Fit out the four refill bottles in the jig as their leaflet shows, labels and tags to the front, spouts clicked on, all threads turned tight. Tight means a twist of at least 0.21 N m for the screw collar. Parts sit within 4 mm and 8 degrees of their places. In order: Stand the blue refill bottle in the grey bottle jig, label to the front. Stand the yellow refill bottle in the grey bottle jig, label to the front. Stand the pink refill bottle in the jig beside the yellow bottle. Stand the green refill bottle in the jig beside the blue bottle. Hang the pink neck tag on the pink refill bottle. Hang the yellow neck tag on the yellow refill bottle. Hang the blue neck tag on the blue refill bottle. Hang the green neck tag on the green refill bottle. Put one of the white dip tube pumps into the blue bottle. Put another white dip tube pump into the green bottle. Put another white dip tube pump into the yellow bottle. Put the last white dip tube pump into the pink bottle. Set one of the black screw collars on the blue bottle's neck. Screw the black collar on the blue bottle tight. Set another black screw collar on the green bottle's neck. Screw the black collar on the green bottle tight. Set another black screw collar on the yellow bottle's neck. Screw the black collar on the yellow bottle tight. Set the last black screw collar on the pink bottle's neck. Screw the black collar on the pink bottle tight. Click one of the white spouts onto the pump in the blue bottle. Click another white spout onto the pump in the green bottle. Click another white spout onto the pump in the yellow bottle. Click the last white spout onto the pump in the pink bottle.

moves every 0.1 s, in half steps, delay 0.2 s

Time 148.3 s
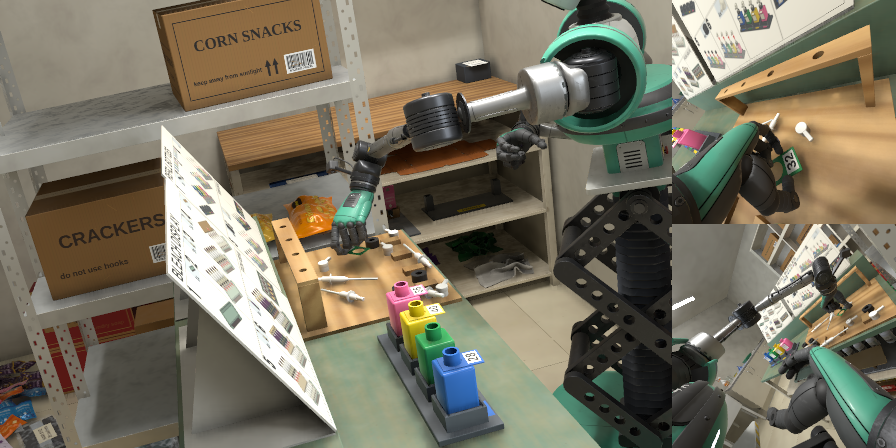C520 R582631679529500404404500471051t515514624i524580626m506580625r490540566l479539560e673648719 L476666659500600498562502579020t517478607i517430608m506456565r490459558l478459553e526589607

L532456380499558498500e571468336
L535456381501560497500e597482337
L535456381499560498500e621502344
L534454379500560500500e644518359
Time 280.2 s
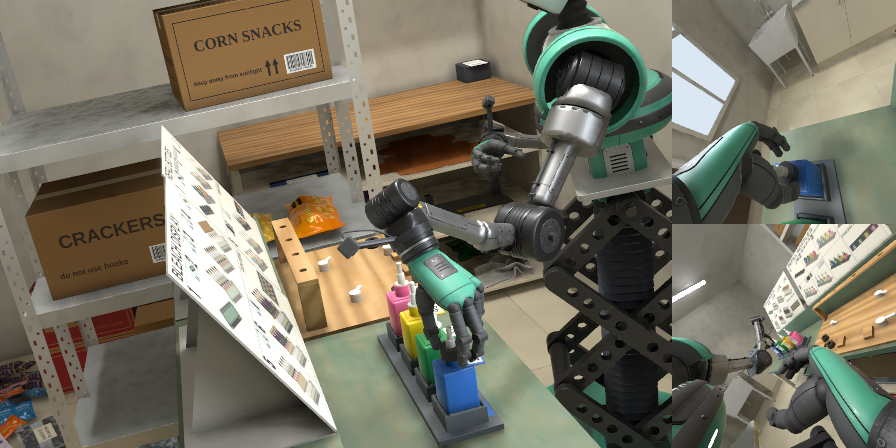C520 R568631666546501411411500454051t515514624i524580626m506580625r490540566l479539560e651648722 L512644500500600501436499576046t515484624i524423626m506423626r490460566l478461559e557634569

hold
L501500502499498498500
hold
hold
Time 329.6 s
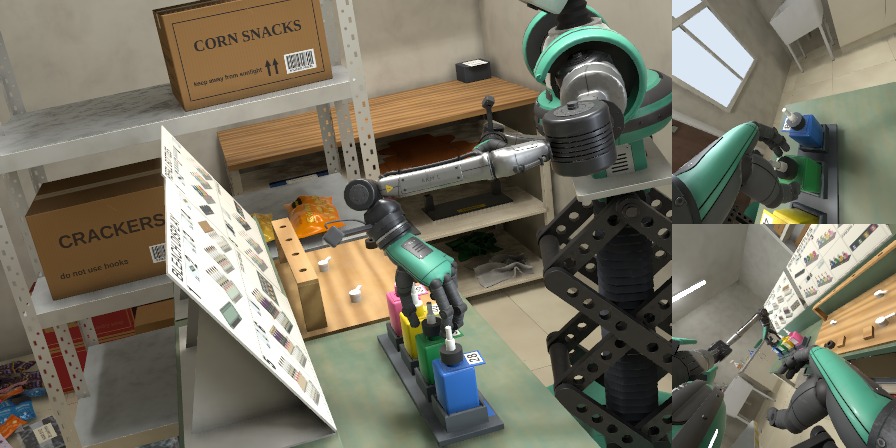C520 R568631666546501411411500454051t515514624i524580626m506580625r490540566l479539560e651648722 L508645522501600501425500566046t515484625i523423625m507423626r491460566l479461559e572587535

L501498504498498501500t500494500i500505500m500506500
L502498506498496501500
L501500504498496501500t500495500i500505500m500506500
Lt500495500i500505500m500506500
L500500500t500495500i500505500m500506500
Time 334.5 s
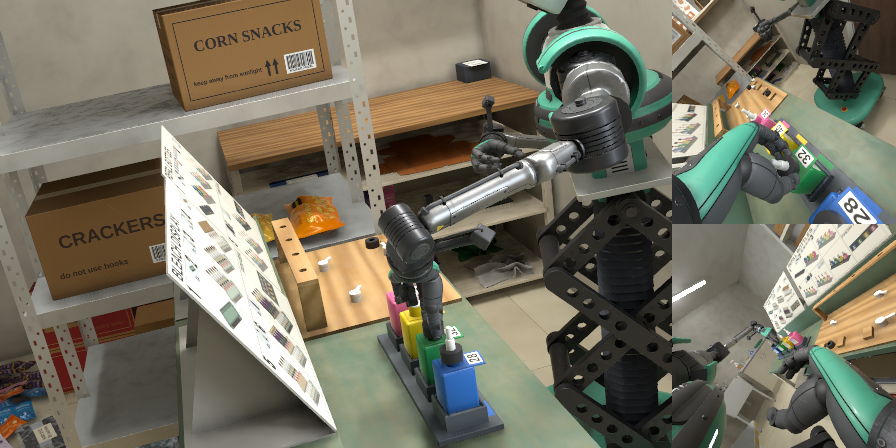C520 R568631666546501411411500454051t515514624i524580626m506580625r490540566l479539560e651648722 L509645522499600501488500401023t520474624i524435625m506435625r490457556l478458551e575586534

hold
Lt495485496i499507498m500507497
Lt501500500i500501500m500501500
Lt500501500i500499500m500499500
Lt499502500i500498500m500499500
Lt499501500i500498500m500498500
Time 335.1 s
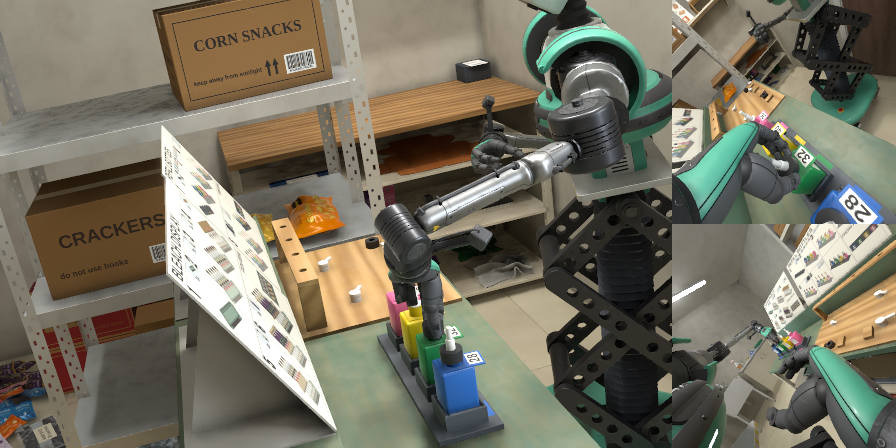C520 R568631666546501411411500454051t515514624i524580626m506580625r490540566l479539560e651648722 L509645522499600500487500401025t521474624i523435625m506435625r490457556l478458551e574586534

L500500500500500500500t499502500i500497500m500497500
L500492500500498500500t498508500i500492500m500491500r500502504l500502503
L500478500500494500500t496512500i500486500m500486500r500501503l500501503
L500454500500484500500t496512500i500487500m500487500r500502507l501502506
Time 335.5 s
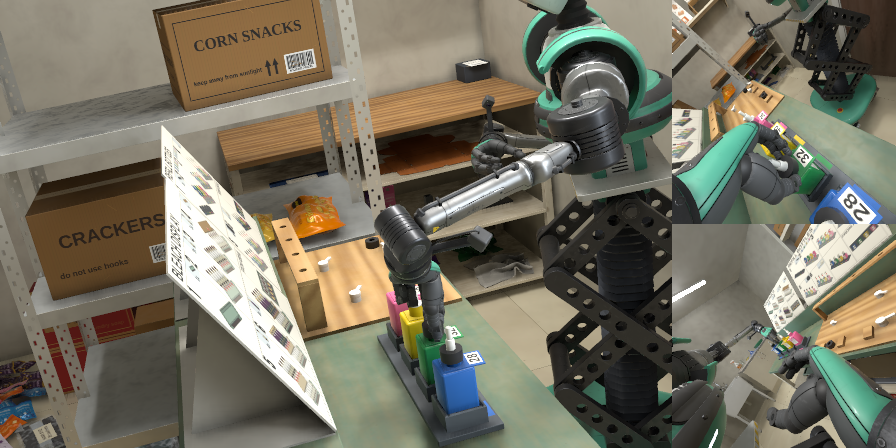C520 R568631666546501411411500454051t515514624i524580626m506580625r490540566l479539560e651648722 L509646522500600500486500401031t520477624i524431625m506431625r490457556l478458551e574586534

L500432504500472500500r500500504l501501503
L500420522501456502500t498503500r500500504
L502422542501444502500r500500502l500500502
L503440574500436500500r500500502e593502485
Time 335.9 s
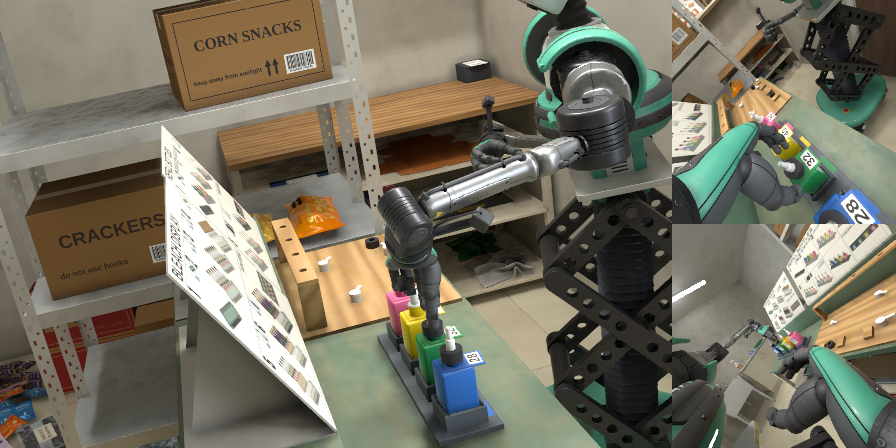C520 R568631666546501411411500454051t515514624i524580626m506580625r490540566l479539560e651648722 L509638522500600500497500400056t516489624i524418625m506417625r490459562l478460556e578585533

L504460602502432499500r500500502
L502480626503430501500r500500502l500500502
L502494637503428501500r500501501
L503502643503428501500r500501501
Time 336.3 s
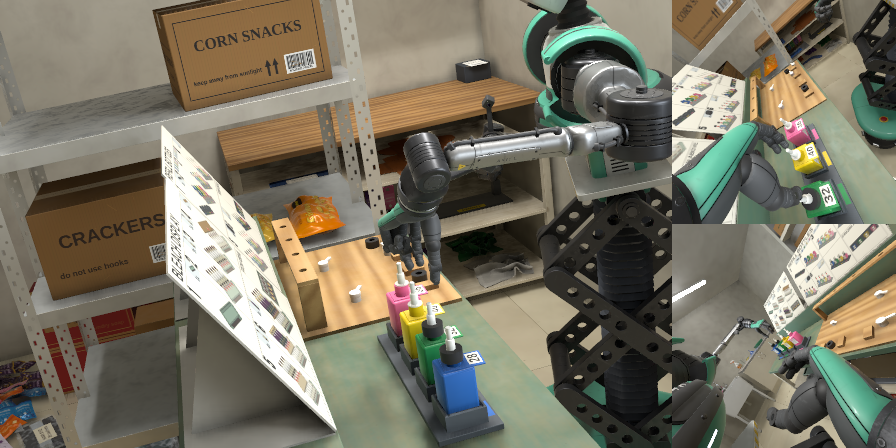C520 R568631666546501411411500454051t515514624i524580626m506580625r490540566l479539560e651647722 L509626535500600499538499408058t515490624i524417625m506417625r490459564l478460558e595584531

L504508640501430502500l501501501e545486506
L504520630501432502500e519488503
L502532620501436502500
L484548605503438501500
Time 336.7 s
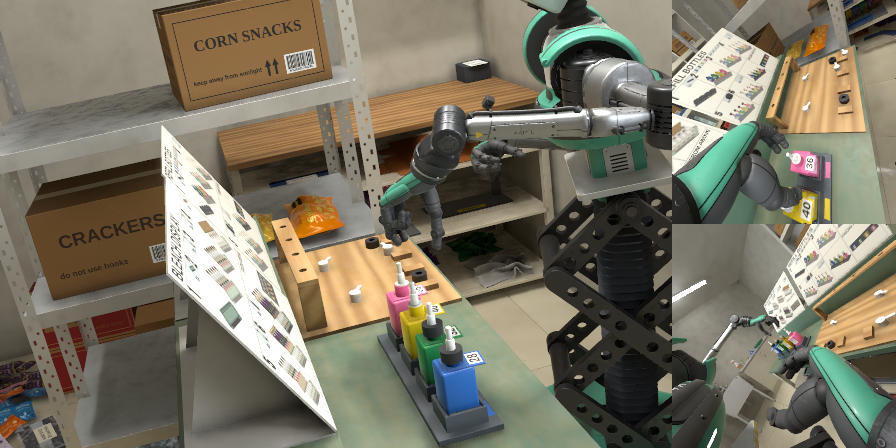C520 R568631666546501411411500454051t515514624i524580626m506580625r490540566l479539560e651647722 L509626562501600498578498437058t515490624i524417625m506417625r490460566l478461560e608582532

L462566595503438501500
L450578597501436502500
L459586609500434500500
L481586620499432503500
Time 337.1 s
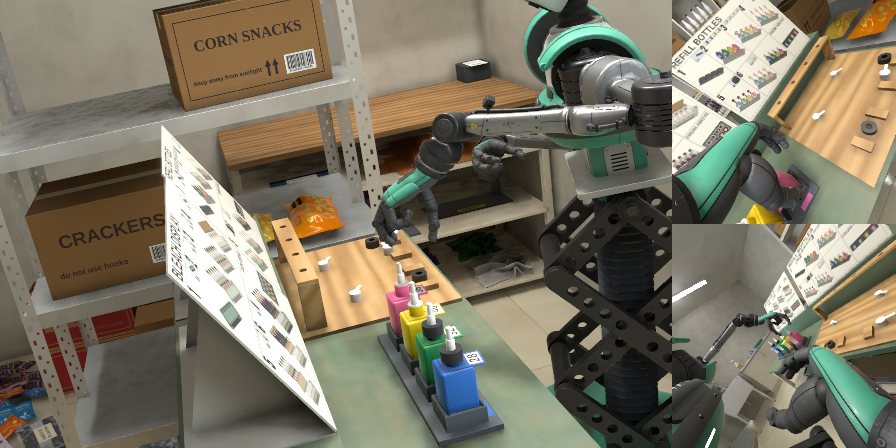C520 R569631666546501411411500454051t515514624i524580626m506580625r490540566l479539560e651647722 L505637586501600499599499483058t515490624i524417625m506417625r490460566l479461560e592581531

L515582625499430503500
L539574620499432503500
L548562599498438501500
L540548574497450499500e402556590
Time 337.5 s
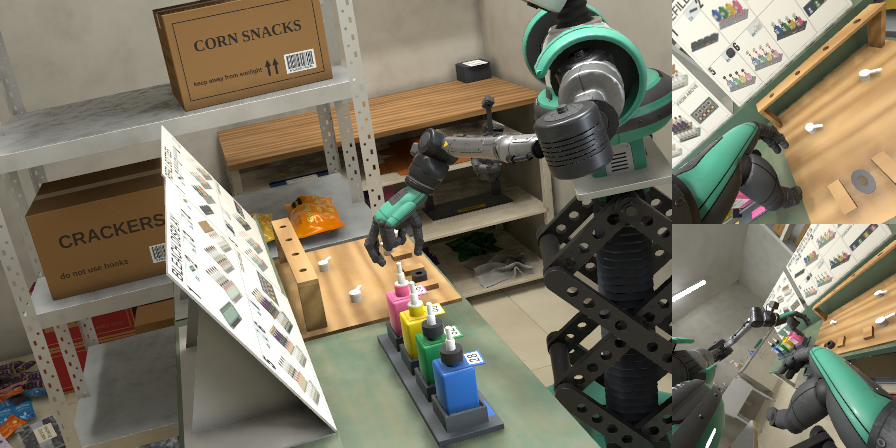C520 R568631666546501411411500454051t515514624i524580626m506580625r490540566l479539560e651647722 L501651606500600499597500524058t515490624i524417625m506417625r490460566l479461560e566589538

L524534551497464499500e434538571
L508524531498478501500
L501512514500490500500
hold
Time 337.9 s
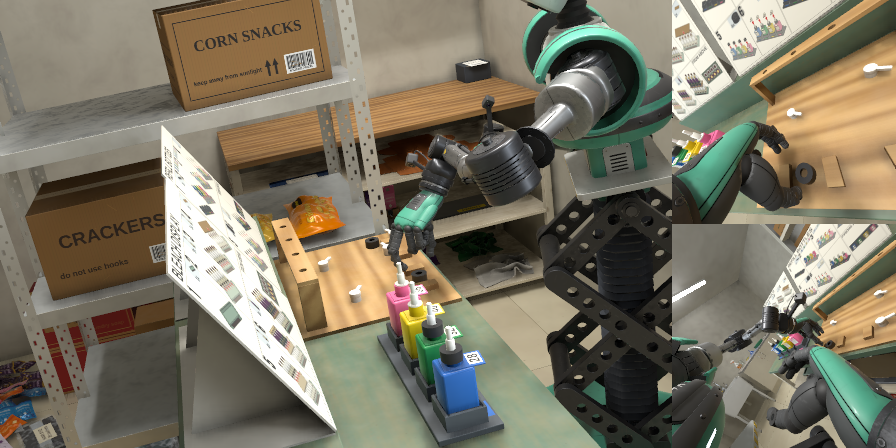C520 R568631666546501411411500454051t515514624i524580626m506580625r490540566l479539560e651647722 L509661623499600498583501556058t515490624i524417625m506417625r490460566l479461560e545600555

hold
L500518500499500498500t500496500i500505500m500504500
L499536503t500495500m500505500
L501542502499500498500i500505500
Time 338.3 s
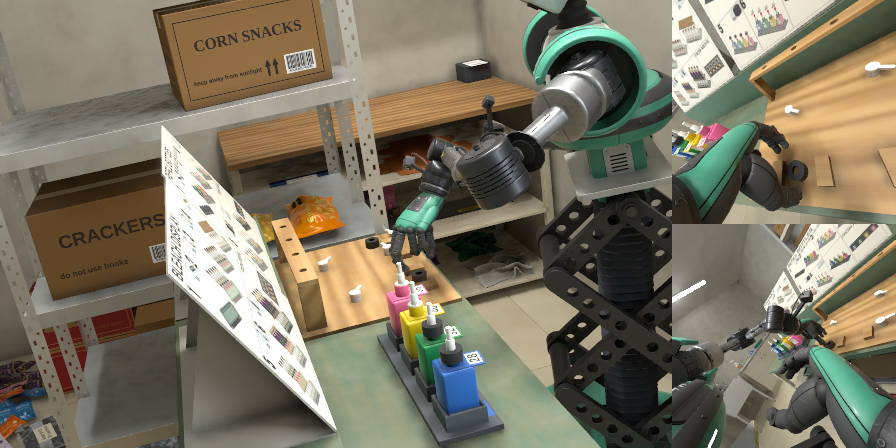C520 R568631666546501411411500454051t515514624i524580626m506580625r490540566l479539560e651647722 L509663625499600498580502560058t515490624i524417625m506417625r490460566l479461560e543602558

L501534502t500496500i500505500m500505500
L502520499t500496500i500505500m500505500
Lt500496500i500505500m500505500
L500500500t500496500i500504500m500505500
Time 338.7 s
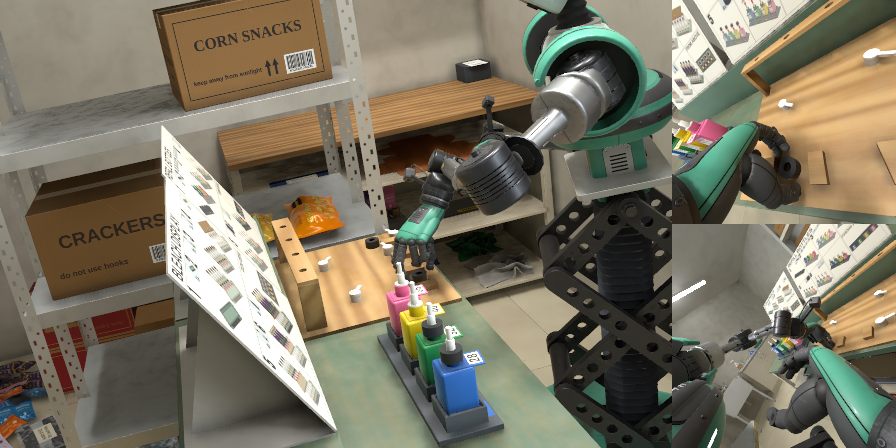C520 R568631666546501411411500454051t515514624i524580626m506580625r490540566l479539560e651647722 L509670625501600498580501560047t515485624i524423625m506422625r490460566l479461560e543605559

Lt500496500i500504500m500505500
Lt500496500i500504500m500505500
Lt499495500i500504500m501505500
Lt499495500i500504500m501505500
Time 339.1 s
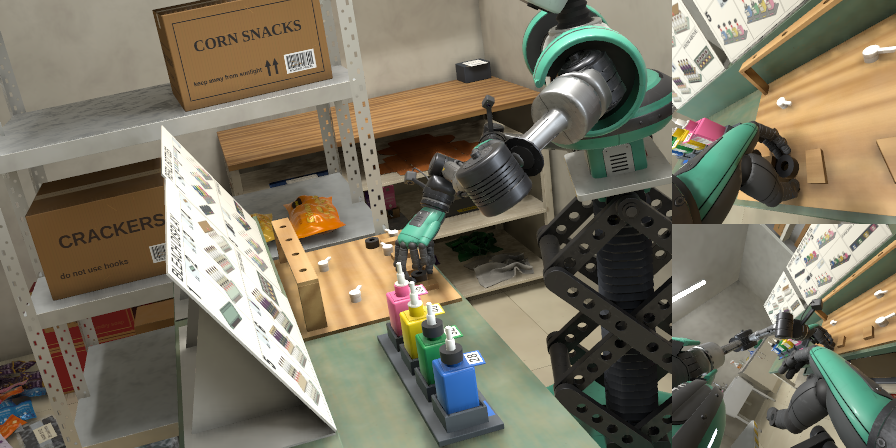C520 R568631666546501411411500454051t515514624i524580626m506580625r490540566l479539560e651647722 L509671625500600498580501560036t515480625i524429625m506429625r490460566l479461560e543605559

Lt500495500i500504500m500505500
Lt500500499i500504500m499500500
Li500504500
Lt500497499i500500499m500502499
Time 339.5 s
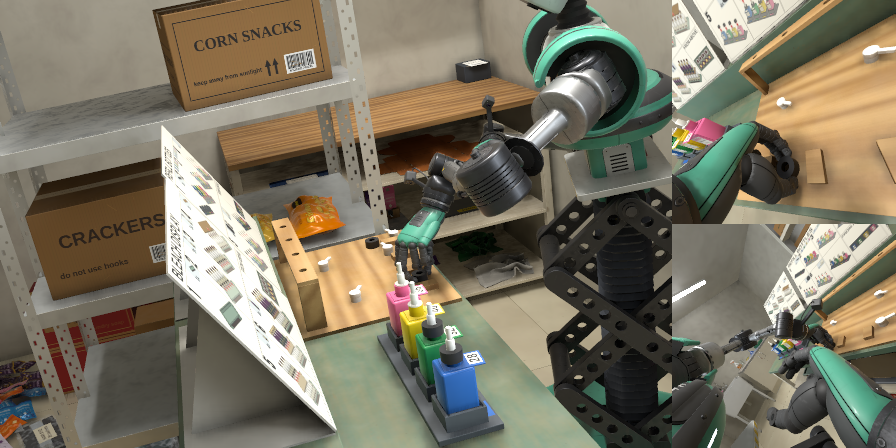C520 R568631666546501411411500454051t515514624i524580626m506580625r490540566l479539560e651647722 L509671625500600498580501560028t515476625i524434625m506433626r490460566l479461560e543605559

L501496497t501490499i500501500m500505499r500500499l500500499
L500488494500498500500t501487498i499502499m500506498r500500497l500500497
L498472484500494500500t501490499m500505499l501500497
L498454467500486500500t500491498i499505499m500506498r500500497
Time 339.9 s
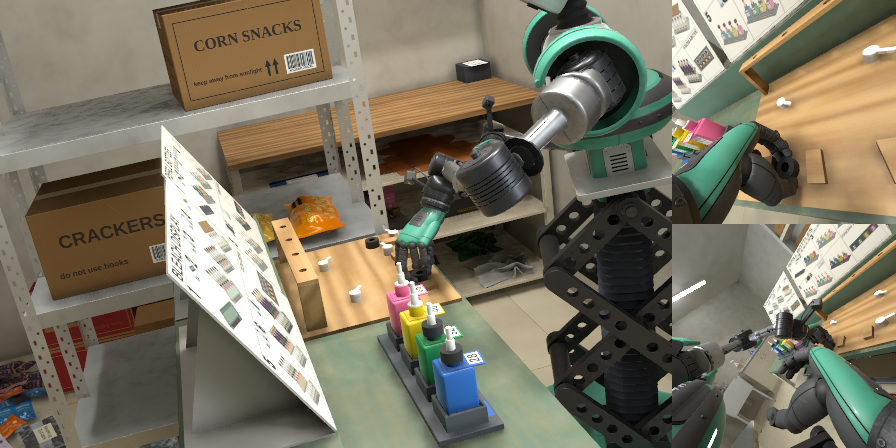C520 R568631666546501411411500454051t515514624i524580626m506580625r490540566l479539560e651647722 L509671625500600498580501560027t515476624i524434625m506433625r490460566l479461560e543605559

L496436446500478500500r500500497l501499497
L493418423500470500500t500490498m500507498e534454450
L492408409500466500500t501488497i499505498m500507497r500500497e543446446
L491402402500462500500t501487497i499506498m500508497r500500497l500500498
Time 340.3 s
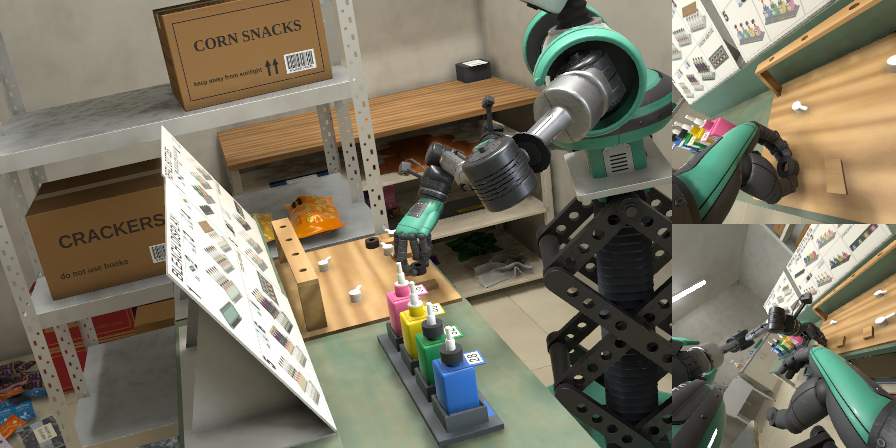C520 R568631666546501411411500454051t515514624i524580626m506580625r490540566l479539560e651647722 L509662619500600498575501567026t515475624i523435625m506433626r490460562l479461556e546601554

L492404398500460500500t501486497l500500498
L491406396500460500500r500499497l500500498
L490416392499460498500l500499498
L490430388497460499500e556464467
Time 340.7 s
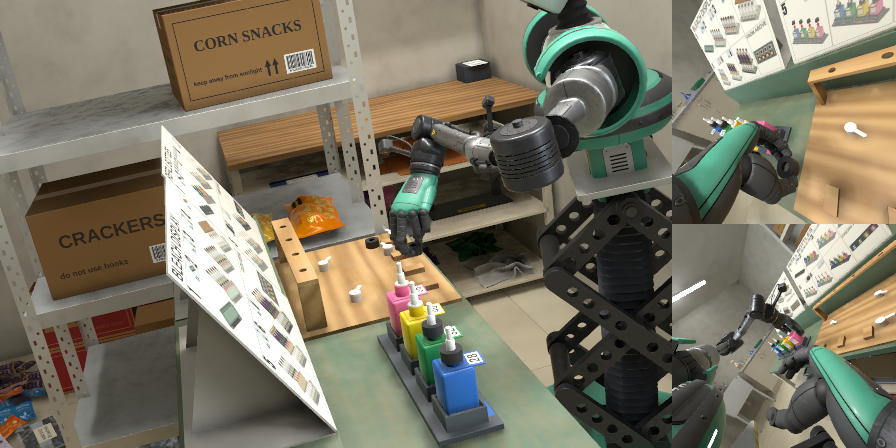C520 R568631666546501411411500454051t515514624i524580626m506580625r490540566l479539560e651647722 L507641597500600499552500585025t515475624i523435625m506434625r490460559l479460553e559589541

L491450379497460499500e559470470
L490470371498460501500r499499499l500499499
L488488367500460500500
L488498367498462501500
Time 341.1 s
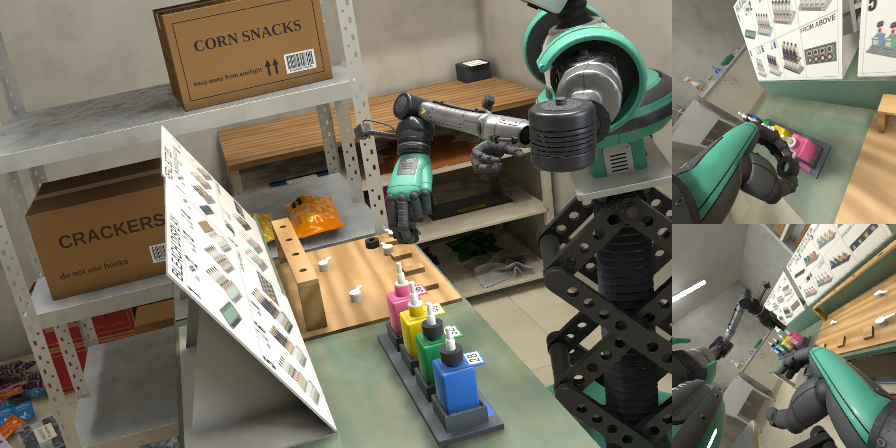C520 R568631666546501411411500454051t515514624i524580626m506580625r490540566l479539560e651647722 L506629577501600499530500595025t515475624i523435625m506434625r490459557l479459552e568584537

L490506381498468501500r500498499
L492512404498474501500
L494514436498482501500
L497514465498490501500
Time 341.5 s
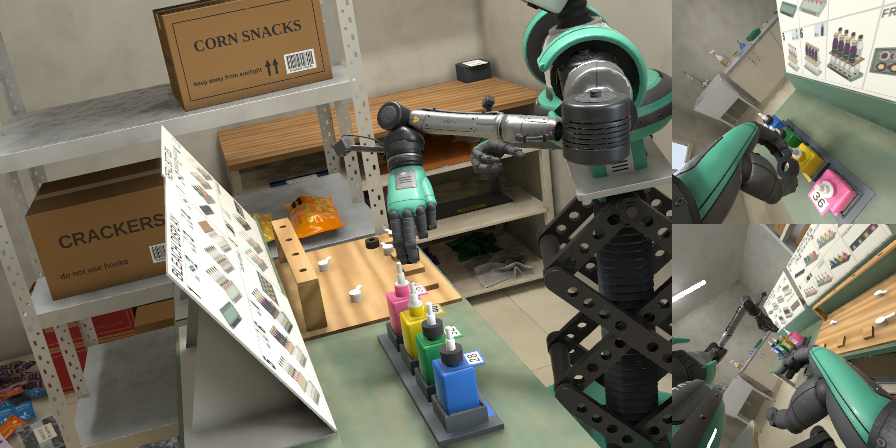C520 R568631666546501411411500454051t515514624i524580626m506580625r490540566l479539560e651647722 L504628549501600500503500600025t515475624i523435625m506434625r490457556l478458551e579583533

L499510487498496501500
hold
L500502500
hold
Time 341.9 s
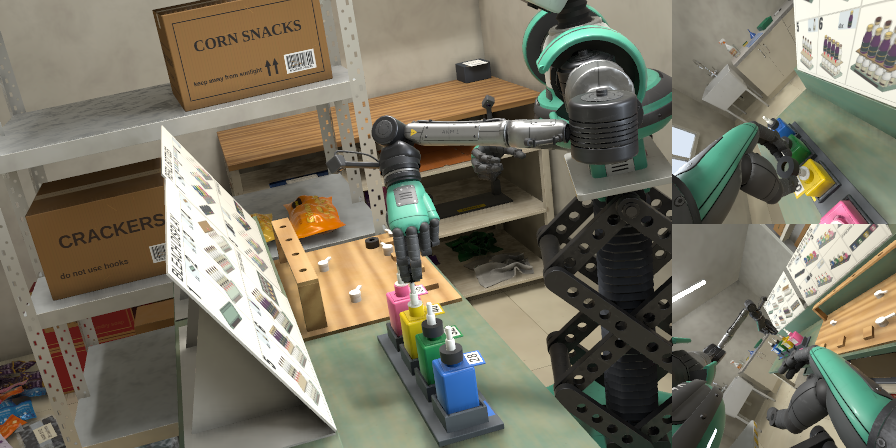C520 R568631666546501411411500454051t515514624i524580626m506580625r490540566l479539560e651647722 L504631542501600500496500600025t515475624i523435625m506434625r490457556l478458551e580583533

L500500500
Lt501484496m500509497
L498502501t501478493i499509497m500512495
L498508501501500497500t502477493i499510497
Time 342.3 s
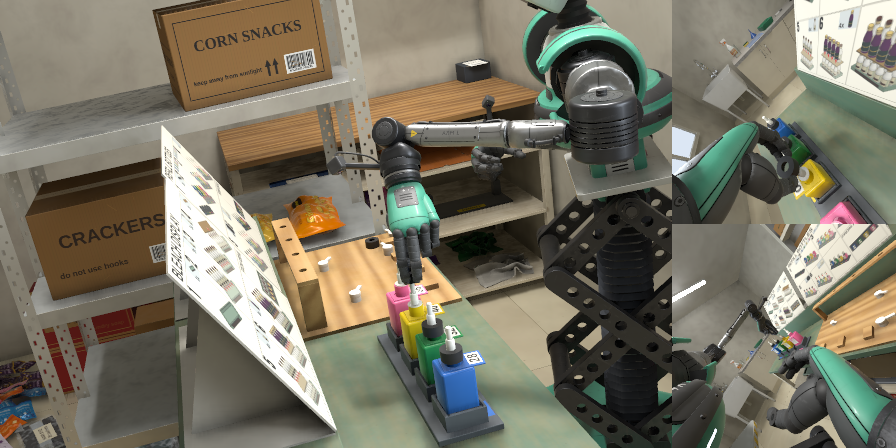C520 R568631666546501411411500454051t515514624i524580626m506580625r490540566l479539560e651647722 L504631542501600500496500600025t515475624i523435625m506434625r490457556l478458551e580583533

L498522501502500495500t502477493
L498534501m499513495
L498540501
L500536500
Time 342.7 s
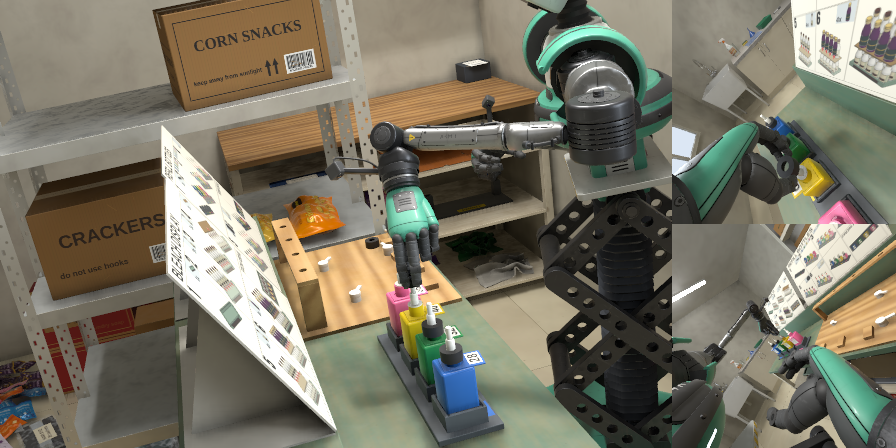C520 R568631666546501411411500454051t515514624i524580626m506580625r490540566l479539560e651647722 L503634542503600501496500600024t515474624i524435625m506434625r490457556l478458551e579583533

L503526501
L503516501
L503508501
L501502502
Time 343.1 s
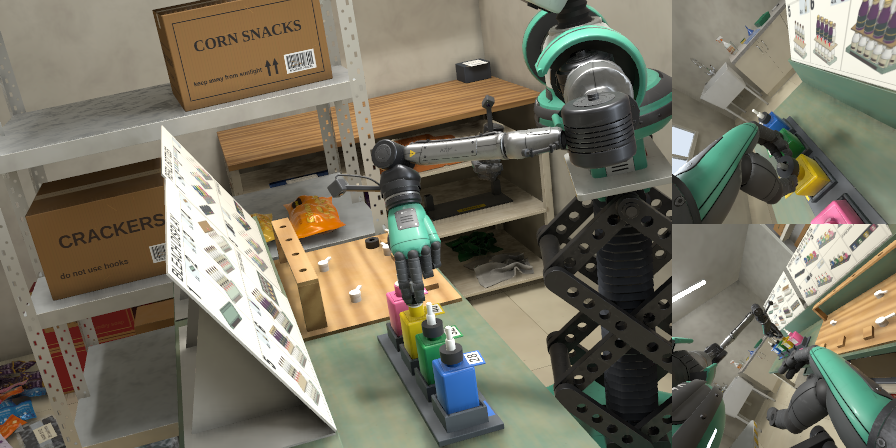C520 R568631666546501411411500454051t515514624i524580626m506580625r490540566l479539560e651647722 L503641542503600500496500600024t515474624i524435625m506434625r490457556l478458551e579584533

L501500502
hold
hold
hold
L500502500497500499500
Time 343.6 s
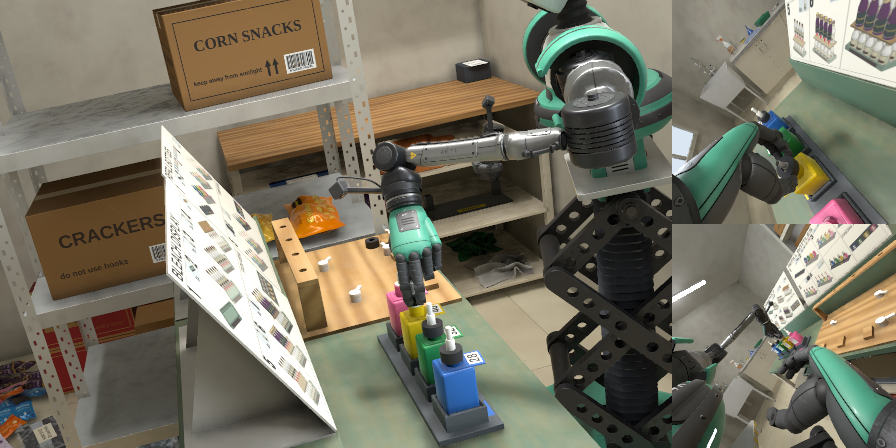C520 R568631666546501411411500454051t515514624i524580626m506580625r490540566l479539560e651647722 L503641543503600500496500600024t515474624i524435625m506434625r490457556l478458551e579584533

L501504502
L501508502
L501508502
L500510500
L500510500
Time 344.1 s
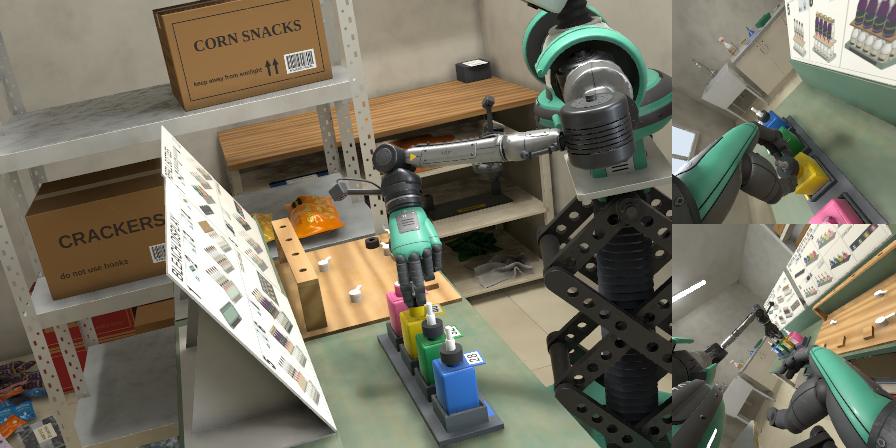C520 R568631666546501411411500454051t515514624i524580626m506580625r490540566l479539560e651647722 L504642543503600499496501600024t515474624i524435625m506434625r490457556l478458551e578584533

hold
hold
hold
L502502499500522500500t502472490i498513496m500515493
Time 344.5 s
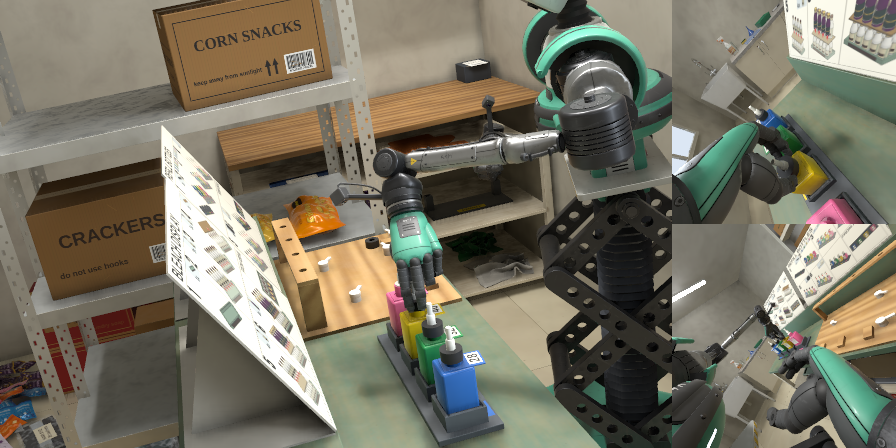C520 R568631666546501411411500454051t515514624i524580626m506580625r490540566l479539560e651647722 L504644543503600499496501600024t515474624i524435625m506434625r490457556l478458551e578585533

L504502500500546500500t502471490
L506504498500576500500e570492485
L504504499500596500500t502471490
L504504499500608500500i498513496
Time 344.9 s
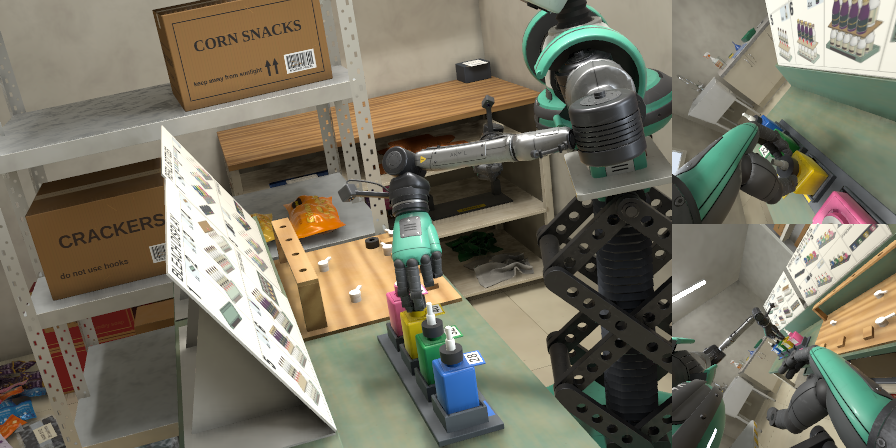C520 R568631666546501411411500454051t515514624i524580626m506580625r490540566l479539560e651647722 L504644543503600499516501599024t515474624i524436625m506434625r490457556l478458551e582584532

L504504499500610500500e599484500
L502504499500612500500
L501504497500610500500
L503504497500600500500e540470508
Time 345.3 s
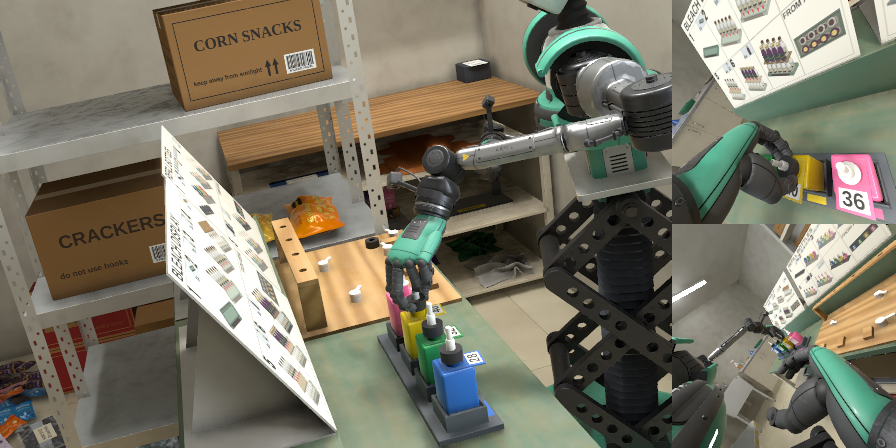C520 R568631666546501411411500454051t515514624i524580626m506580625r490540566l479539560e651648722 L504644543502600497578500562024t516474624i524436625m506435625r490457556l478458551e600581531

L503504497501588502500
L500504496501580502500
L500504494501578502500
L500504494500578500500
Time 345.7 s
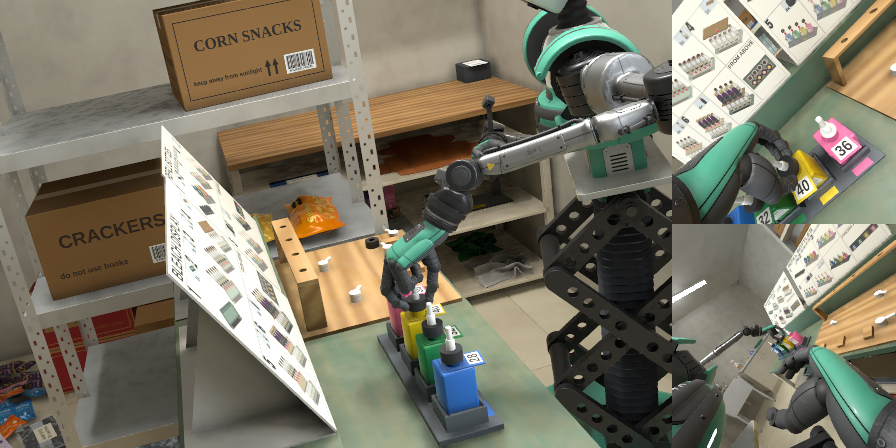C520 R568631666546501411411500454051t515514624i524580626m506580625r490540566l479539560e651647722 L504645543500600496600500500024t516474624i524436625m506435625r490457556l478458551e609576532

L499504496500584500500
L499504498502594499500
L499504498502602499500
L497504499502608499500
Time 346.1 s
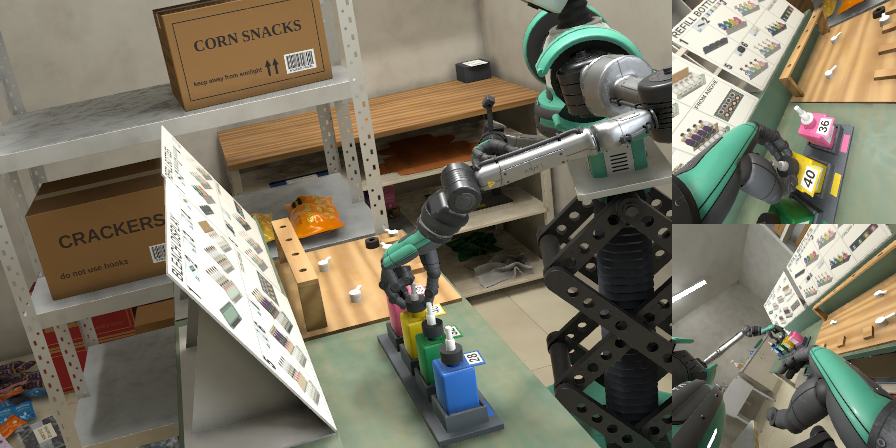C520 R568631666546501411411500454051t515514624i524580626m506580625r490540566l479539560e651647722 L504644543498600496584500446024t516474624i524436625m506435625r490457556l478458551e606579532

L498504501500612500500
L500504500500612500500
L499502498499604498500
L501502497499584498500
